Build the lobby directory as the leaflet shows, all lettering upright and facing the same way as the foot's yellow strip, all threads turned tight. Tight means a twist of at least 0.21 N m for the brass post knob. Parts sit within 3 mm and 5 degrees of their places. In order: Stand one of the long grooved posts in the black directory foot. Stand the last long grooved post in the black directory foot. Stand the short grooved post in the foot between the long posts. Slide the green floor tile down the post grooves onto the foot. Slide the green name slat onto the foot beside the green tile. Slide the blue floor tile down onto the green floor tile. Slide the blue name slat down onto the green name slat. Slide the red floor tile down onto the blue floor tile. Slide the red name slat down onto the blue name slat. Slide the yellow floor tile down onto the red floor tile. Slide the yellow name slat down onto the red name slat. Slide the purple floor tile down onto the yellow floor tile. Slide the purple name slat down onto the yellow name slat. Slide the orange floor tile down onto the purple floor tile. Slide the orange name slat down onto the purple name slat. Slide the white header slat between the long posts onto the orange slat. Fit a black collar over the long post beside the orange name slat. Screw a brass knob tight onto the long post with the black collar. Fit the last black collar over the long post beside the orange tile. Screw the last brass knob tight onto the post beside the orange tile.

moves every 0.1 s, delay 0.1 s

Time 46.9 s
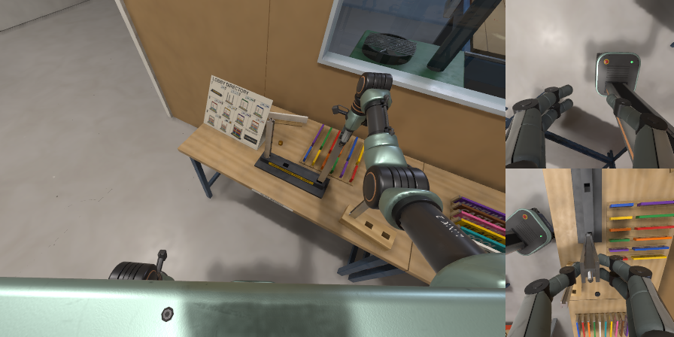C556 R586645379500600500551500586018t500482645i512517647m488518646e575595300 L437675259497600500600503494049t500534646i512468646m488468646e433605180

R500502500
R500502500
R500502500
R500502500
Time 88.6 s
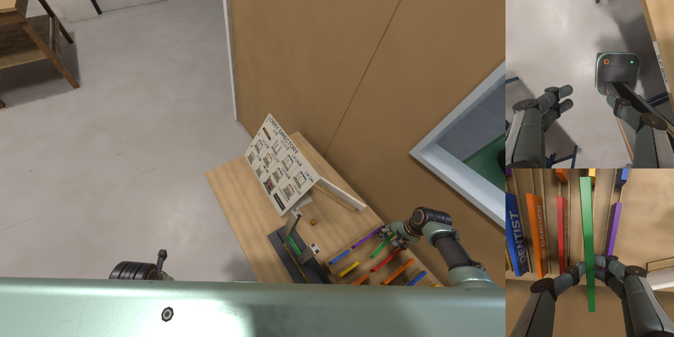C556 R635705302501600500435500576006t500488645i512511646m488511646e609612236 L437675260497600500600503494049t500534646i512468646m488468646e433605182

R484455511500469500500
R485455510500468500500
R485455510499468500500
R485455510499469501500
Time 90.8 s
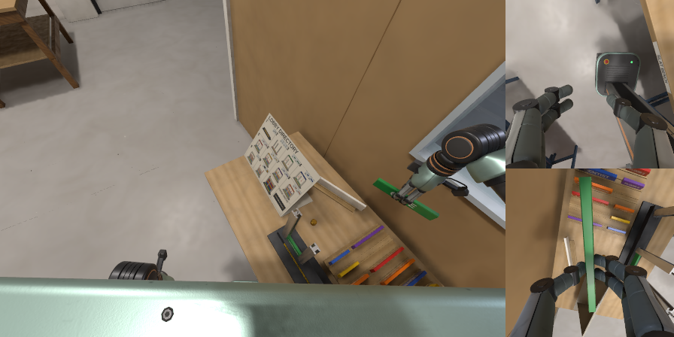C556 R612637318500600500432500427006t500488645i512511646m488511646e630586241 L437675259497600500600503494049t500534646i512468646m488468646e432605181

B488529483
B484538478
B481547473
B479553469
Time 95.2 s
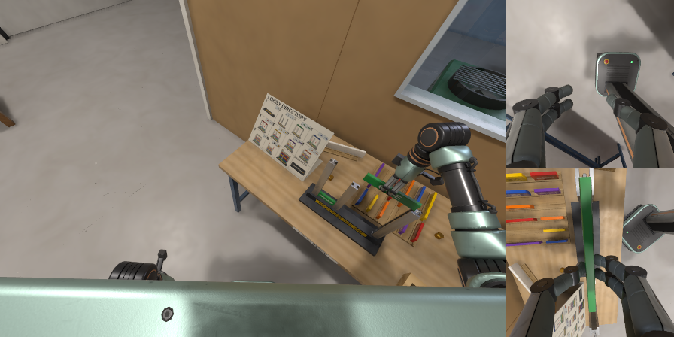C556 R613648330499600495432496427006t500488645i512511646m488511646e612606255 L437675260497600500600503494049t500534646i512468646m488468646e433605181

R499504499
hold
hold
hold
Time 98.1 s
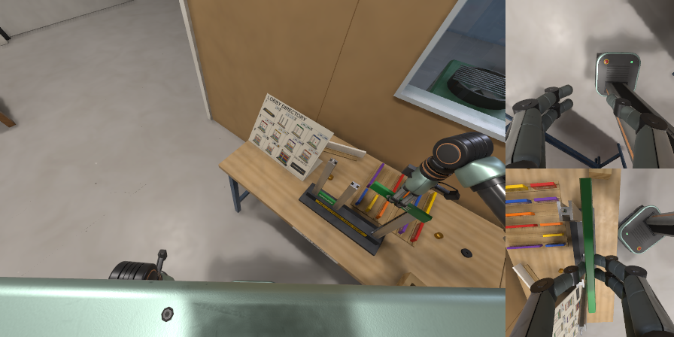C556 R612643319500600500432500427006t500488645i512511646m488511646e627591241 L437675260497600500600503494049t500534646i512468646m488468646e432605182

hold
hold
hold
hold
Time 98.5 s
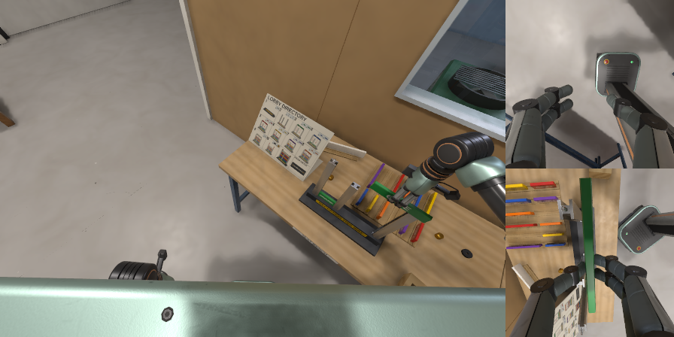C556 R613643318500600500432500427006t500488645i512511646m488511646e627591240 L437675259497600500600503494049t500534646i512468646m488468646e433605181

hold
R499499499
hold
hold
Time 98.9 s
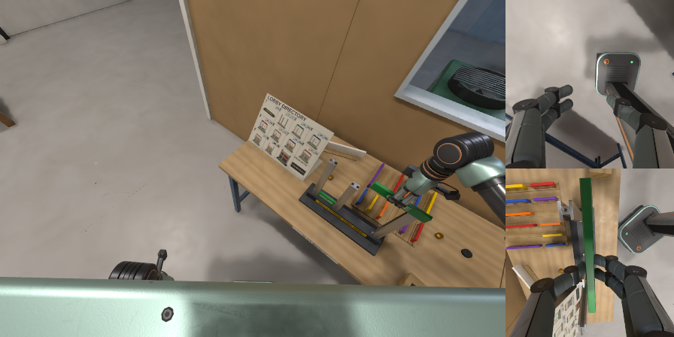C556 R613643318500600500432500427006t500488645i512511646m488511646e627591241 L437675260497600500600503494049t500534646i512468646m488468646e433605181

hold
R497501513498499500500
R494504527496499501500
R495506528
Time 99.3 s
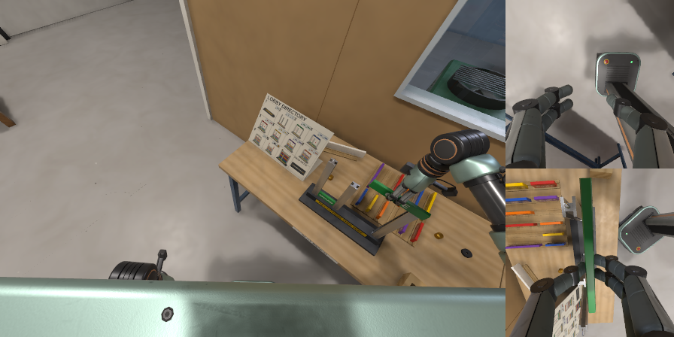C556 R612643322499600498433498426006t500488645i512511646m488511646e624596244 L437675260497600500600503494049t500534646i512468646m488468646e432605182

R502507522498500500500
R505506512
R502504503
R500503498
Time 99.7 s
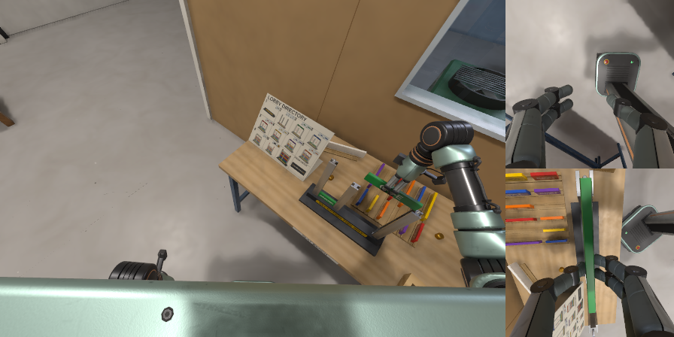C556 R613647329498600495433495426006t500488645i512511646m488511646e613605254 L437675259497600500600503494049t500534646i512468646m488468646e433605180

R500504498
R499505499
R498507500
R498505500
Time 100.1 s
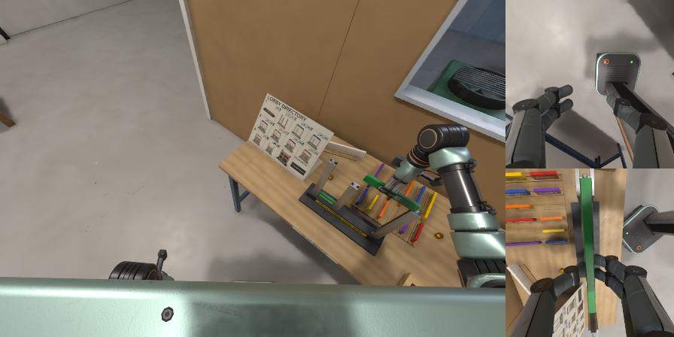C556 R613649330499600495433495426006t500488645i512511646m488511646e612606255 L437675260497600500600503494049t500534646i512468646m488468646e433605181

hold
R500499499
hold
hold
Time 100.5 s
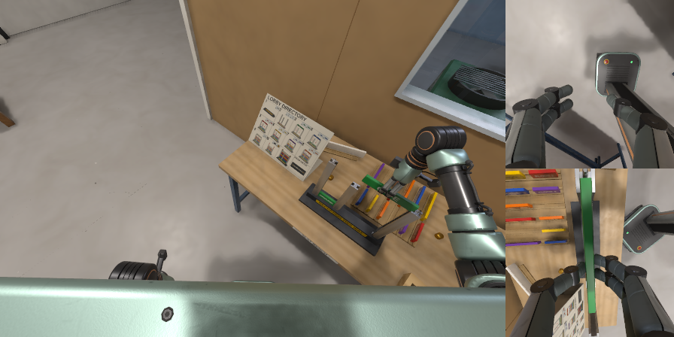C556 R613651330499600495433495426006t500488645i512511646m488511646e611607255 L437675260497600500600503494049t500534646i512468646m488468646e433605181

R500507498
R501519497
R501523497
R500520498
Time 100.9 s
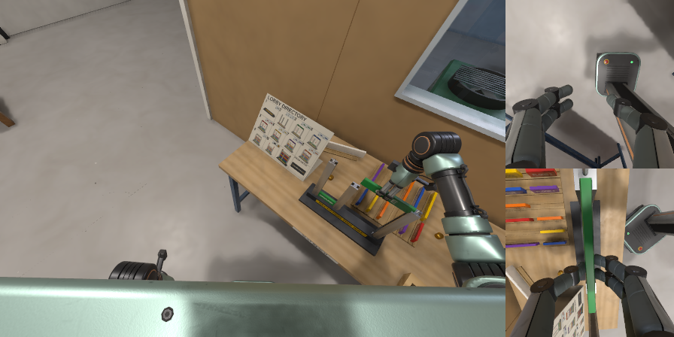C556 R614655329499600495433495426006t500488645i512511646m488511646e611608254 L437675260497600500600503494049t500534646i512468646m488468646e433605181

R499515500
R499512499
R499506499
hold
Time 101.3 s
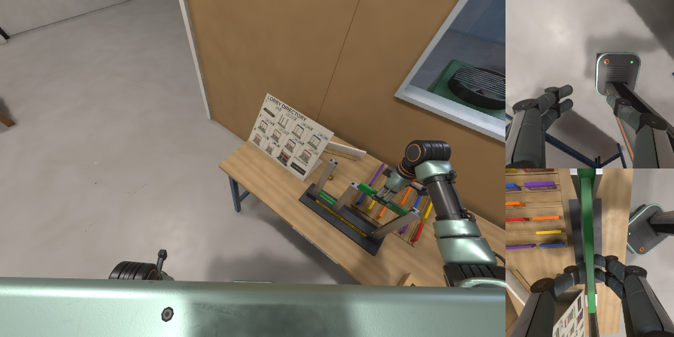C556 R614663329498600495433495426006t500488645i512511646m488511646e608611253 L437675260497600500600503494049t500534646i512468646m488468646e433605181

R499499499
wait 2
R499506499
R499517500
R499526500
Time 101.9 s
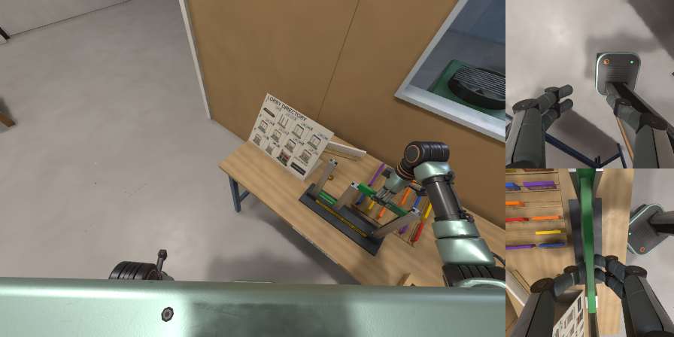C556 R614664329499600495433496426006t500488645i512511646m488511646e607611253 L437675260497600500600503494049t500534646i512468646m488468646e433605181

R499531499
R499533499
R499533499
R499532500
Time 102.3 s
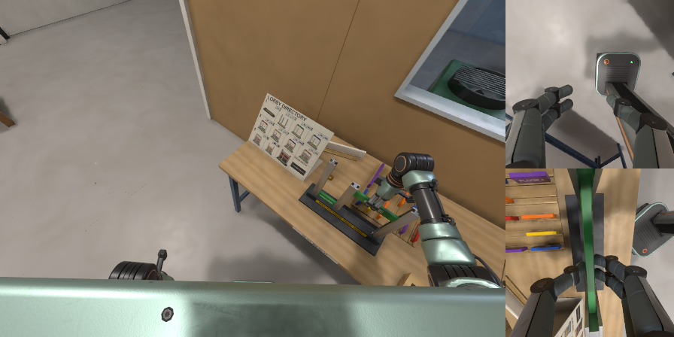C556 R614678329498600495433495426006t500488645i512511646m488511646e602615254 L437675260497600500600503494049t500534646i512468646m488468646e433605181

R499532500
R499532500
R499533499
R500532499
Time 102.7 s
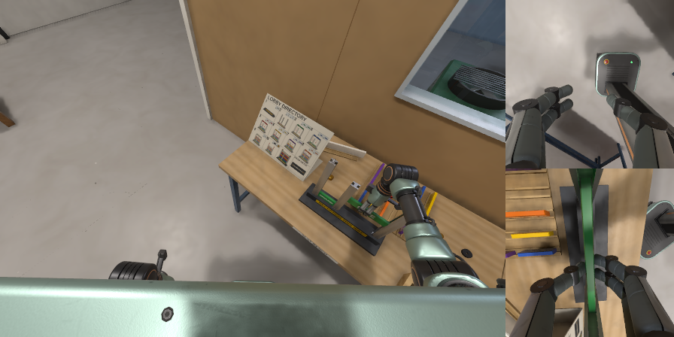C556 R614693329498600495433495426006t500488645i512511646m488511646e596617257 L437675260497600500600503494049t500534646i512468646m488468646e433605181

R499532499
R500530499
R499528500
R499522500
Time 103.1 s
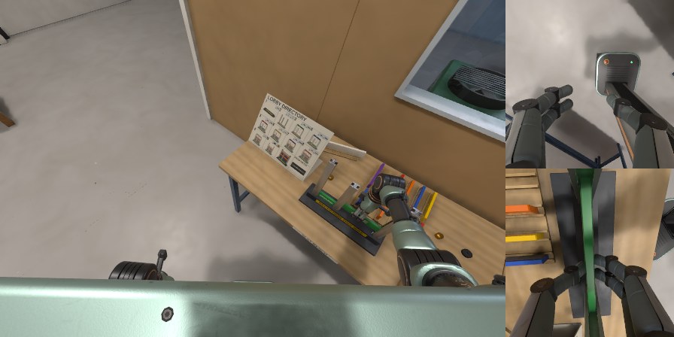C556 R614706329498600495433495426006t500488645i512511646m488511646e591618263 L437675260497600500600503494049t500534646i512468646m488468646e433605181

R499514500
R500506499
R500501499
hold
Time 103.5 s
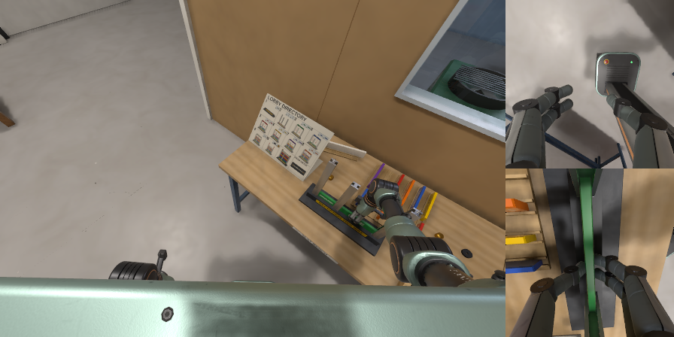C556 R614715329498600495433495426006t500488645i512511646m488511646e589616269 L437675259497600500600503494049t500534646i512468646m488468646e433605181

hold
hold
Rt500516493i500486494m500486494
R500499499t500505498i500496498m500496498
R500498499t500499500i500501500m500501500
